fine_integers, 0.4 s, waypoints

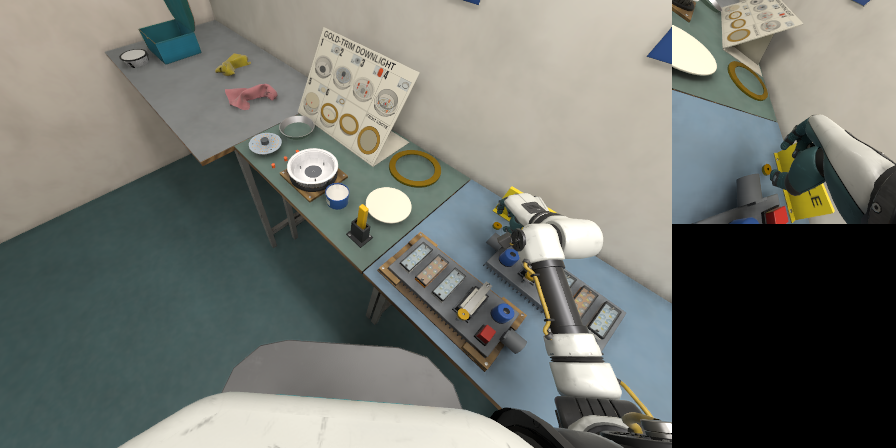R 526 -419 109, 31 -14 -94, 94 18 29, 20, tips 15 22 125, 15 71 126, 7 43 74, -10 40 66, -21 40 59. Base. Camera 64 1 709, 57 4 -82, 7 -100 0
52573,-41910,10856,18153,21294,1354,2023,1456,2211,12458,1539,7148,12567,663,4319,7428,-998,4033,6577,-2104,3957,5894,0,0,0

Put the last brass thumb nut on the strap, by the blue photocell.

56008,-44861,9168,21816,20865,358,2016,1470,2211,12463,1539,7248,12567,660,4352,7393,-1001,4033,6521,-2149,3954,5837,-2,-27,2
